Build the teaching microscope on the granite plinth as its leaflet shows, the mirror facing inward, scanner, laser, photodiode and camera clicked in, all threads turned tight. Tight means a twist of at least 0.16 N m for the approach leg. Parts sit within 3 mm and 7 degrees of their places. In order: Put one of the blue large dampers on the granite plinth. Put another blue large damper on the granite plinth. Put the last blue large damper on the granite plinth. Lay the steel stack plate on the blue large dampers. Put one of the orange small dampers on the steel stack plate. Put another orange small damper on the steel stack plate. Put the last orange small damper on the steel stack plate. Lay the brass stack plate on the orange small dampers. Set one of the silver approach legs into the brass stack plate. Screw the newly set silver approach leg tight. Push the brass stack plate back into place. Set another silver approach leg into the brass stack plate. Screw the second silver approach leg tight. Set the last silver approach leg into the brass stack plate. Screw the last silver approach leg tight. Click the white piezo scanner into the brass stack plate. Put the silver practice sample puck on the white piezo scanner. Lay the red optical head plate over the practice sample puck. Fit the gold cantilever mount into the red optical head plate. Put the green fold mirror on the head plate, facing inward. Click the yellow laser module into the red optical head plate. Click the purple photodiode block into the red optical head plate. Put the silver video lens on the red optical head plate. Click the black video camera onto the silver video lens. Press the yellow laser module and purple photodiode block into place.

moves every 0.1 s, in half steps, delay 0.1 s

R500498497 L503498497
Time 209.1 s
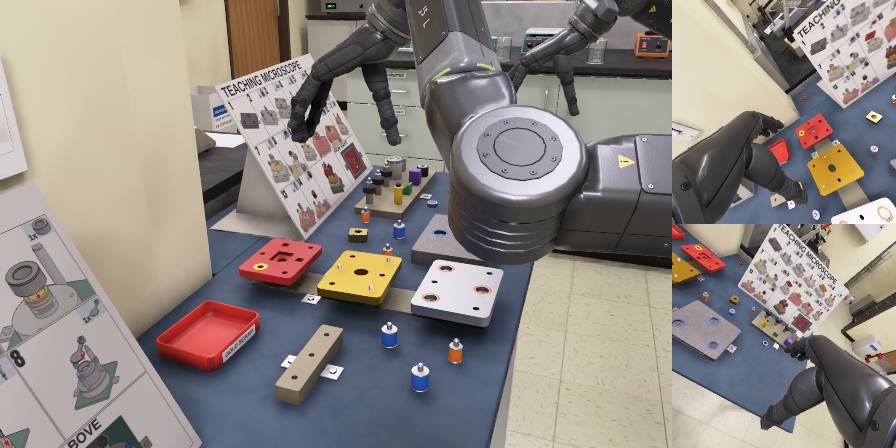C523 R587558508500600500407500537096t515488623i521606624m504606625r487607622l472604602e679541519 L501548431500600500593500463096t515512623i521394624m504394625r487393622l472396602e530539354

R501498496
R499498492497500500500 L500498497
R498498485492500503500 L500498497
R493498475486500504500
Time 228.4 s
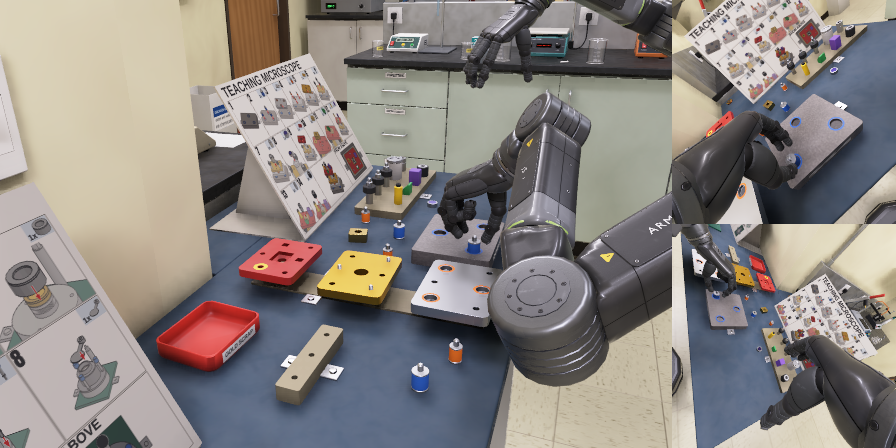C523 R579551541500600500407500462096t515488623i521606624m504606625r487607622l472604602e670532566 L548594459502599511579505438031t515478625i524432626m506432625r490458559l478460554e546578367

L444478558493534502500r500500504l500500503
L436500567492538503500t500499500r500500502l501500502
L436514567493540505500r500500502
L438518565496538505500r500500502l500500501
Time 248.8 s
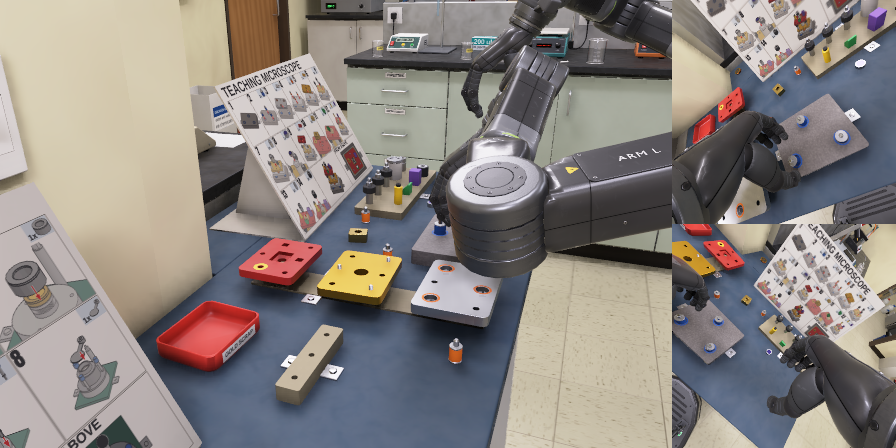C523 R570560513517598494405518524052t515513624i521580626m504580625r488580622l473583609e645524564 L548588459519598497594480472049t515485625i521422626m504421626r488421622l473424609e537557383

R468528403489566485500t501511498i500494499m500497499r500495500l500494500 L464492426499440480500t500497500i500504500m500505500r500504500e497436431
R471528403488564487500t500499500i500497500m500497500l500498500 L464492426501440480500t500500499m500501500e505438427
R469528404486564488500t500502500m500495500r500497500l500498500 L461490426505440483500t500494498i500506499m500504499e512446423
R471530406485564490500t501514498i500492499m500495500l500499500 L462492425507440482500t500498500i500501500m500501500e517472422
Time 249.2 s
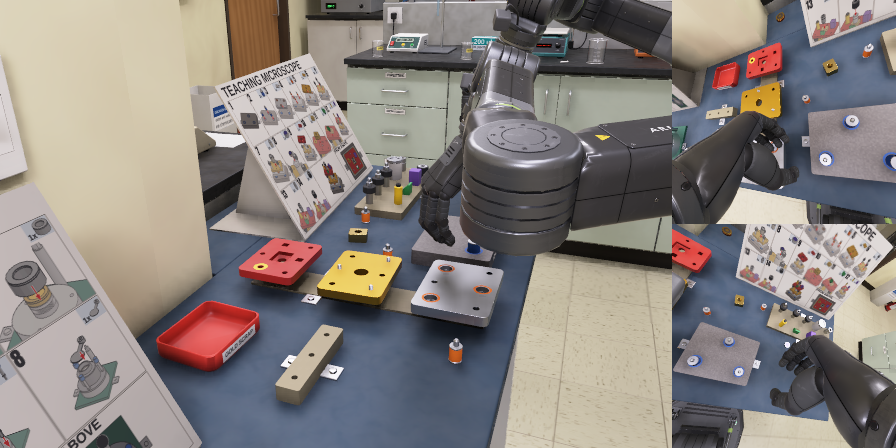C523 R563566491521595477428531563038t516521624i521573625m504575625r488574622l473576609e619518553 L541586444532594510593466516039t516481625i521427626m504427626r488427622l473425609e536544367

R471528406484564491500t500501500i500499500m500499500 L464492426507440482500e522496423
R472528404482566493500t500511498i500494499m500496499 L465492424509440484500e527504423
R474528405483566495500t499493501i500504500m500501500 L467494426510440485500i500499500
R475530407483564498500i500503500 L468496427513440488500
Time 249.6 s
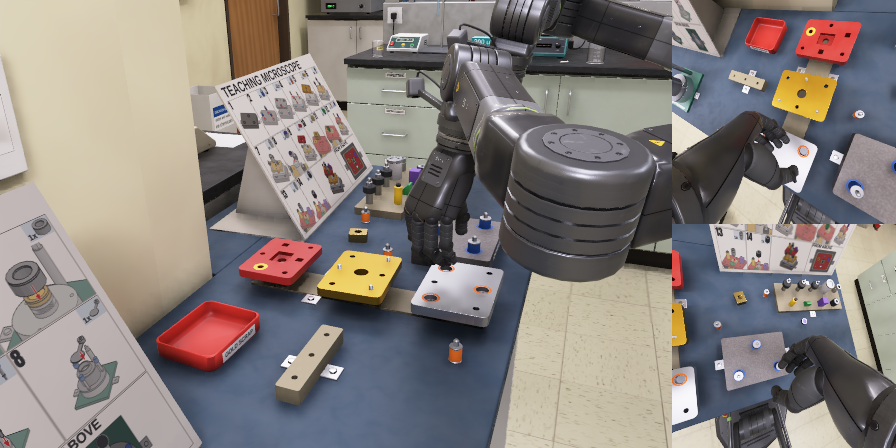C523 R556573470512590458467543584027t516528623i521568625m504571625r488573622l473575609e601519538 L533585428535588531573454551036t515479625i521428626m504427626r488427622l473425609e541540350

R475530404482566500500 L469498426515440489500
R481524422483554501500 L478502441512452492500
R488516450489536501500 L486504464507470495500
R492510469493524502500 L493504483504482498500
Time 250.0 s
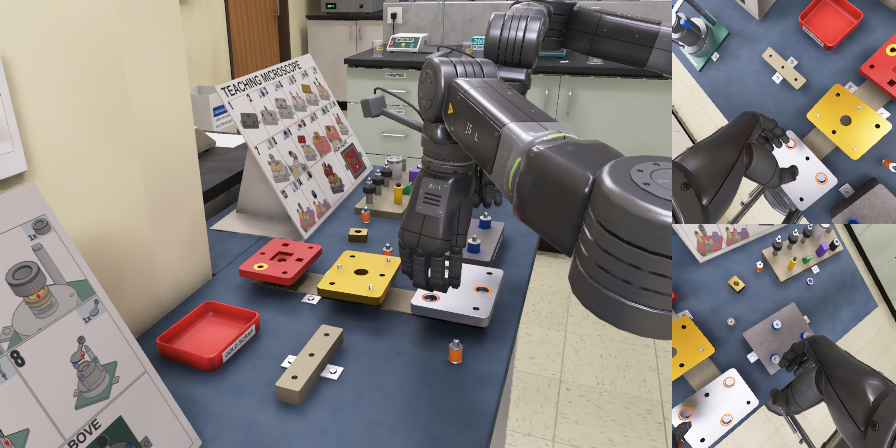C523 R550579451492585447503553585035t515522624i521572625m504572625r488573622l473575609e590523525 L526585415525582552545443569036t515479625i521428626m504427626r488427622l473425609e550542335

R495510472493520502500e491478474 L495506488504486498500
R498510469493518502500e500428463 L495506485504486498500e509504489
R500510463494516500500e517366432 L495506482504486498500e513498485
R495516464493524502500e530342396 L496510483504488498500
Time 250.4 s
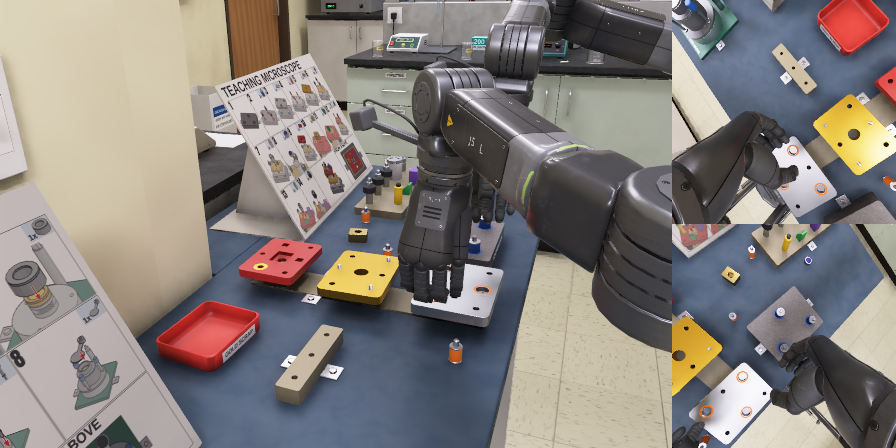C523 R549582444484582445515557581036t515522624i521572625m504572625r488573622l473575609e588518518 L524587412520580557536440572036t515479625i521428626m504427626r488427622l473425609e552543331

R489526461493532505500e533364365 L498516487503490500500
R486536467493530505500e524418369 L501520493500492500500
R490532481495520503500e511464411
R497522495497510503500e503490457 L502500504500500500500
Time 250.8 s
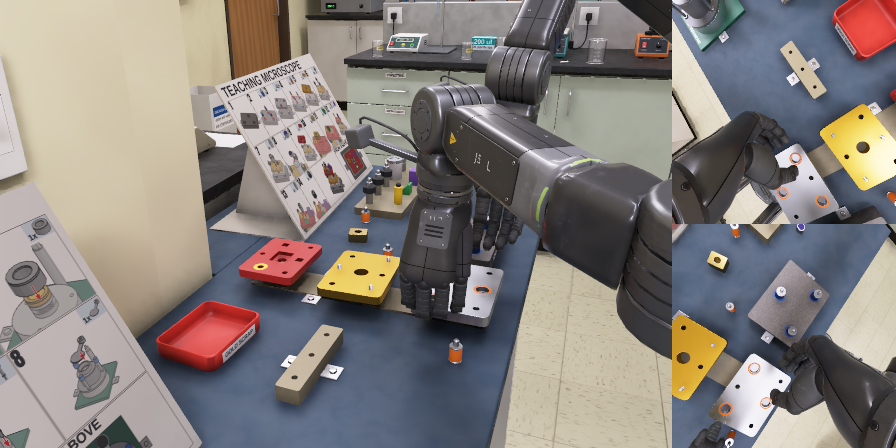C523 R546588436470579446529561574036t515522624i521572625m504573625r488573622l473575609e594491493 L523590409516579559531439573036t515479625i521428626m504427626r488427622l473425609e555543329

R502510501e499500483
Re498502496
hold
hold
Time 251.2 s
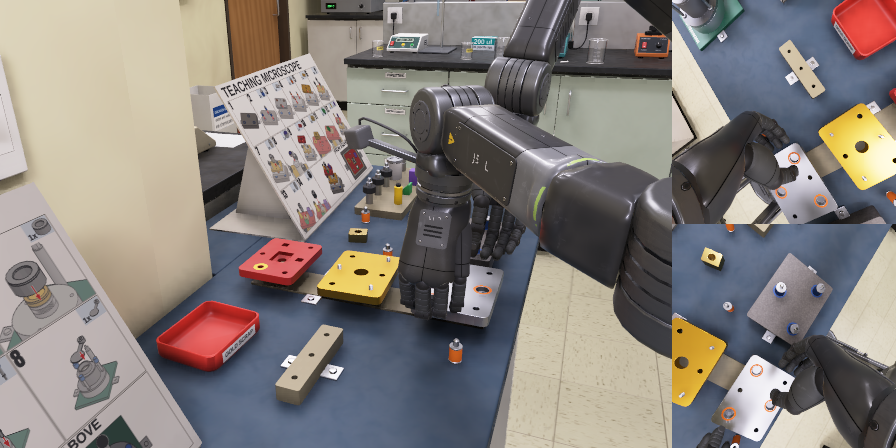C523 R545590436468578447531562572036t515522624i521572625m504573625r488573622l473575609e594490488 L523590410517579559531439573036t515479625i521428626m504427626r488427622l473425609e555543329

hold
hold
R505498504 L505498504
hold
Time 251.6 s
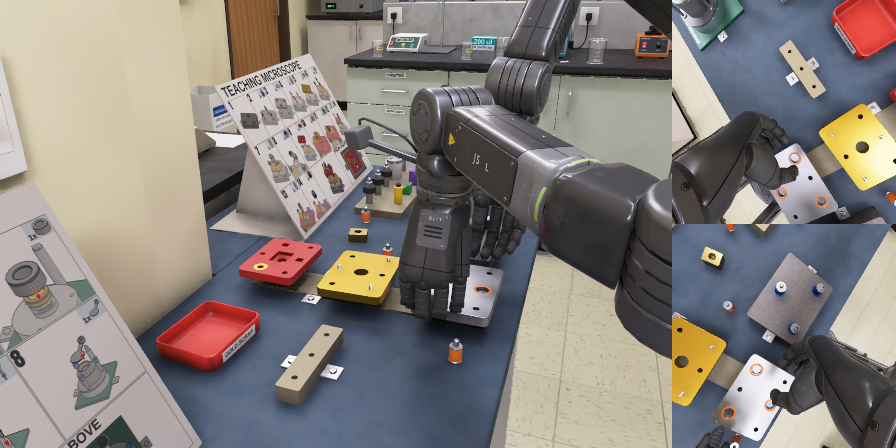C523 R545590436468578447531562572036t515522624i521572625m504573625r488573622l473575609e594490488 L523591410517579559531439573036t515479625i521428626m504427626r488427622l473425609e555543329

R505498504
hold
hold
R503516500e494508489 L503514503
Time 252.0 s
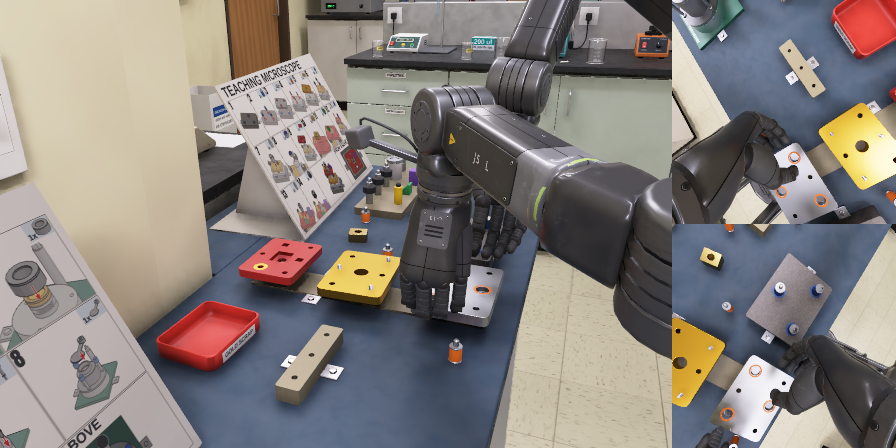C523 R546590436468578447531562572036t515522624i521572625m504573625r488573622l473575609e595490489 L524591410517579559531439573036t515479625i521428626m504427626r488427622l473425609e555543329

R501534498498500499500e487516481 L505530504
R500538497e487518478 L505536507
R498530496e489516480 L505530510
R498520493 L506520511
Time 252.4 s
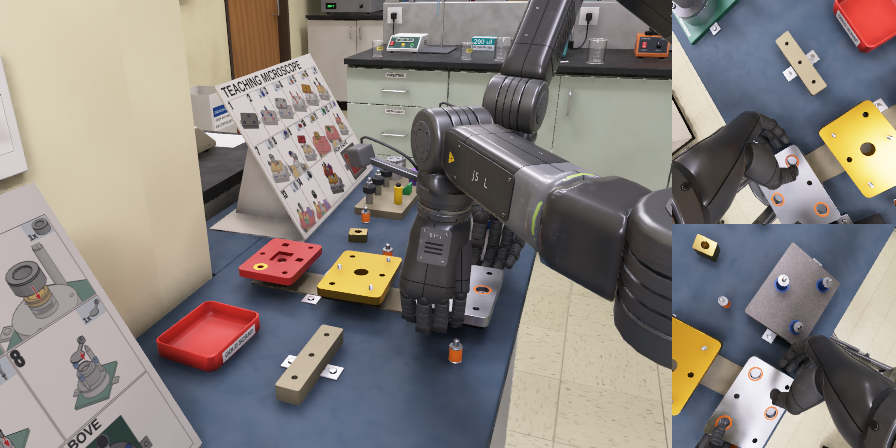C523 R545597436469578446531562572036t515522624i521572625m504573625r488573622l473575609e593492486 L524597411517579559531439573036t515479625i521428626m504427626r488427622l473425609e554545329

R498512490 L508510512
L509504514
R501500498 L507500514
L505498510
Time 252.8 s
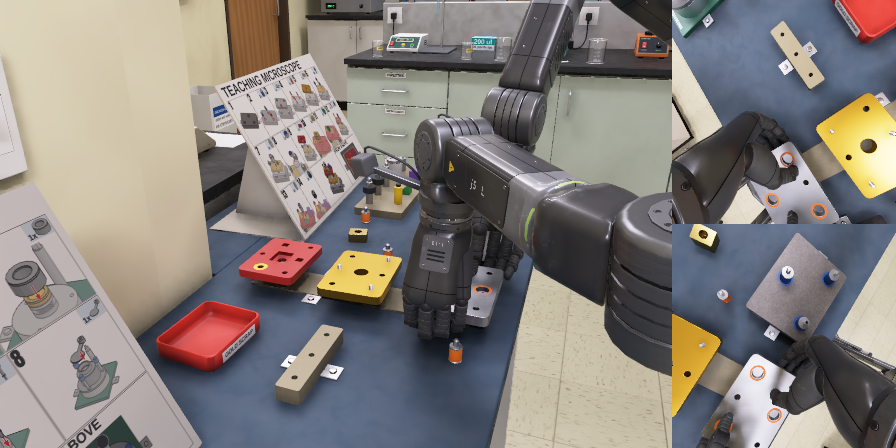C523 R545600434469578446531562572036t515522624i521572625m504573625r488573622l473575609e591494483 L525600413517579559531439573036t515479625i521428626m504427626r488427622l473425609e553547331

hold
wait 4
R500496503
hold
hold
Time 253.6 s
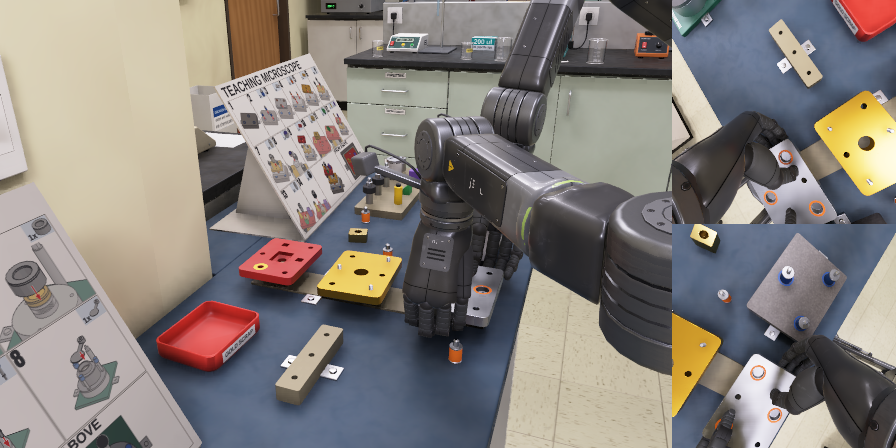C523 R544600434469578446531562572036t515522624i521572625m504573625r488573622l473575609e591494483 L525600414517579559531439573036t515479625i521427626m504427626r488427622l473425609e553547331

hold
R503498497495500503500
R502496494490500505500e504494501 L503496500501498498500
R503490497493498505500 L502490501
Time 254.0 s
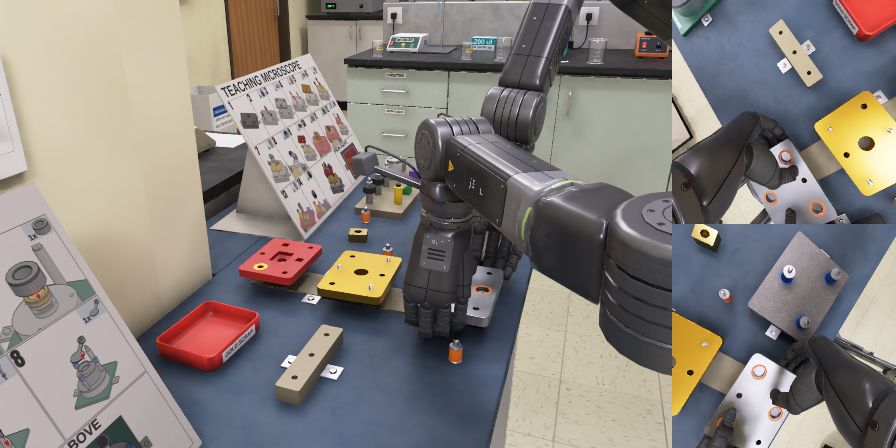C523 R544599433468576444530564570036t515522624i521572625m504573625r488573622l473575609e591494484 L525600414517579559531439573036t515479625i521427626m504427626r488427622l473425609e553547331

R503480500 L503480503
R503468503499500502500 L503466505
R504454511i500497500e512484529 L505452512i500503499
R511444533i500496500m500498500r500497499e516480554 L511444533i500504499r500503499
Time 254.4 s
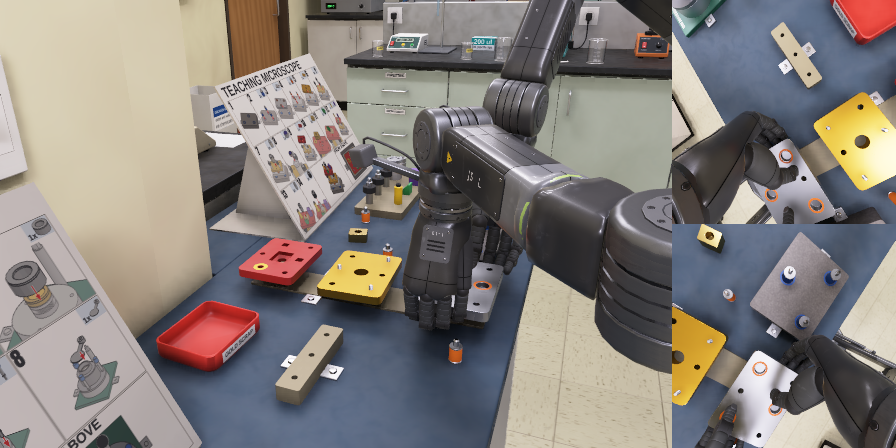C523 R544595433467575442529566569038t515522624i521576625m504574625r487575622l473575609e593492485 L525596414517578560530438572038t515479625i521425626m504427626r487425622l473425609e553546331

R517444557i500495500m500497500r500496499e521482574 L516444554i500505499m499502499r500504499
R519456575i500495499e525488583 L519456575
R519472585i500494499m500497499r500495499 L520470587i500506500r500504499
R520484587m500497499 L520482589i500506499r500505499
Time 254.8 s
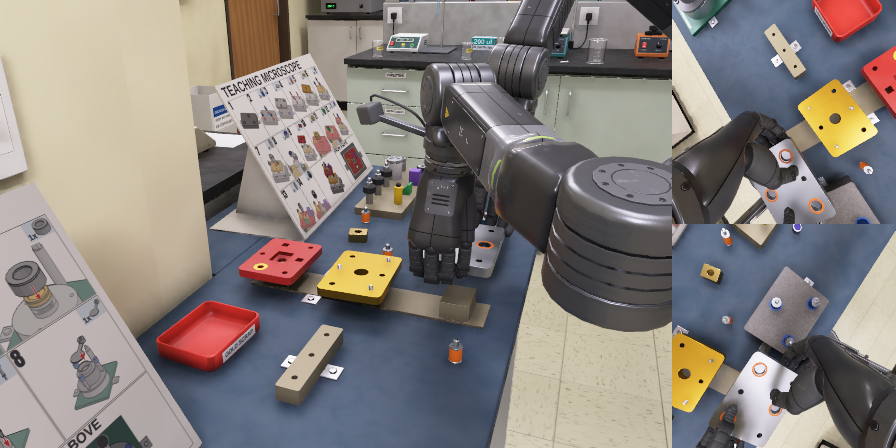C523 R547586446467574442529566569037t515522624i521574626m504573626r487575622l473575609e598488500 L528587427517578560530438572037t515479625i521425625m504427625r487425622l473425609e546544340

R522488588i500494499r501495498 L522486588e466492582
R523490586r501495498 L523492586i500506499r501505499l500501500
R523492586i500494499r501495498 L523492586i500506499
R522498588r500495499 L523498589m501501499
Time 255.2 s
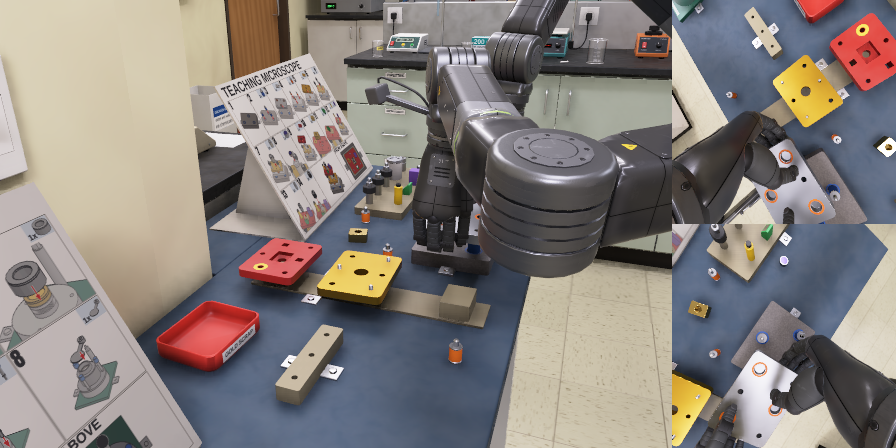C523 R551585465467574442529567569036t515522624i521573625m504572625r488574621l473575609e605486515 L532585446517578560530438572037t515479625i521427625m503428625r487426622l473425609e539543357

R520506584i500494499 L521504585
R516514567 L519514567
R512520545e510510522 L513518543i499506499m500501500r500504499
R506520521 L507520522
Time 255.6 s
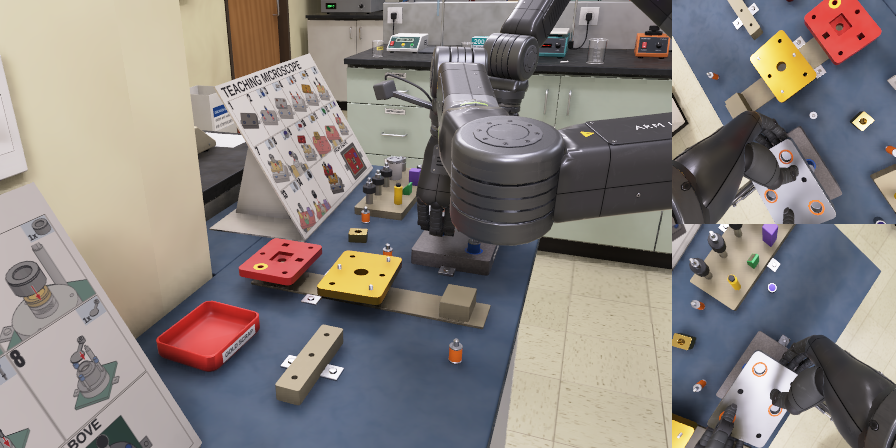C523 R554587481467574442529567569036t515522624i521573625m504572625r487573621l473575609e613488528 L535588462517578560530438572036t515479625i521427625m504428625r488427622l473425609e535544374

R503516505 L505516507r500505498
R501508498r501495499 L503506500
Ri499494499 Li500506499m500500501
Lr500504499
